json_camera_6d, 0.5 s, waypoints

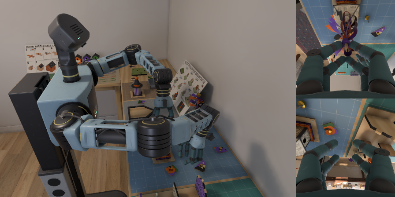R 165 255 819, -30 87 38, 36 48 -80, 29, tips 18 -22 131, 19 22 131, -19 22 131, -19 -22 131. L 72 116 885, 4 97 23, 99 -6 9, 13, tips 18 15 130, 19 -14 131, -19 -6 131, -19 6 131. Base. Camera 1636, -1 -86 -52
{"right": {"position": [0.165, 0.255, 0.819], "rotation": [0.883, 0.106, 0.458, 0.360, 0.475, -0.803], "gripper": 0.029, "thumb": [0.018, -0.022, 0.131], "index": [0.019, 0.022, 0.131], "middle": [-0.019, 0.022, 0.131], "ring": [-0.019, -0.022, 0.131]}, "left": {"position": [0.072, 0.116, 0.885], "rotation": [-0.102, -0.226, 0.969, 0.994, -0.058, 0.091], "gripper": 0.013, "thumb": [0.018, 0.015, 0.130], "index": [0.019, -0.014, 0.131], "middle": [-0.019, -0.006, 0.131], "ring": [-0.019, 0.006, 0.131]}, "base": [0.000, 0.000, 0.000]}

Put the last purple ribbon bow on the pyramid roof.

{"right": {"position": [0.173, 0.245, 0.929], "rotation": [0.946, 0.297, 0.132, -0.045, 0.521, -0.852], "gripper": 0.029, "thumb": [0.018, -0.023, 0.131], "index": [0.019, 0.023, 0.131], "middle": [-0.019, 0.022, 0.131], "ring": [-0.019, -0.022, 0.131]}, "left": {"position": [0.066, 0.078, 0.893], "rotation": [-0.102, -0.246, 0.964, 0.994, -0.061, 0.090], "gripper": 0.026, "thumb": [0.018, 0.021, 0.131], "index": [0.019, -0.021, 0.131], "middle": [-0.019, -0.020, 0.131], "ring": [-0.019, 0.020, 0.131]}, "base": [0.000, 0.000, 0.000]}
